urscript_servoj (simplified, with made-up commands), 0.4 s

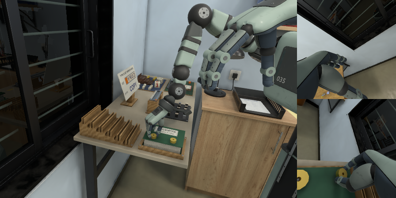R joints 115 13 14 108 -1 26 -31, 511 -142 883, 0 0 -100, 94 35 1, 9, tips 14 24 104, 13 53 105, 5 38 53, -9 36 47. L joints 155 44 55 108 70 -14 -30, 493 242 1245, 0 0 -100, -100 0 0, 81, tips 13 10 103, 18 -89 104, 3 -89 105, -11 -90 102. Torso joints 805. Base. Camera 661 472 1315, -17 -90 -40, -99 15 8
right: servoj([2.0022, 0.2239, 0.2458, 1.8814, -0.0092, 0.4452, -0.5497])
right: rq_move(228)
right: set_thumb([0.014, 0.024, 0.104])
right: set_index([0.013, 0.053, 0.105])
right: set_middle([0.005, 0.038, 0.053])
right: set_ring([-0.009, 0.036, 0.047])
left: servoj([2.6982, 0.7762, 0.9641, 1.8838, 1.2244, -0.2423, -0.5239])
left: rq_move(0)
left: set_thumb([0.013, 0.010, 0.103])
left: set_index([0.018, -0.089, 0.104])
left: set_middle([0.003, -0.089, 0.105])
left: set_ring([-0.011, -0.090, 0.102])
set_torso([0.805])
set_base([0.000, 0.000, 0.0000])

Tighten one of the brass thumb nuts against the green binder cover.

right: servoj([1.9949, 0.2068, 0.2723, 1.8875, 0.0680, 0.4793, -0.4415])
right: rq_move(255)
right: set_thumb([0.021, 0.058, 0.087])
right: set_index([0.020, 0.021, 0.088])
left: servoj([2.6977, 0.7756, 0.9640, 1.8827, 1.2243, -0.2427, -0.5245])
set_base([0.000, 0.000, 0.0002])
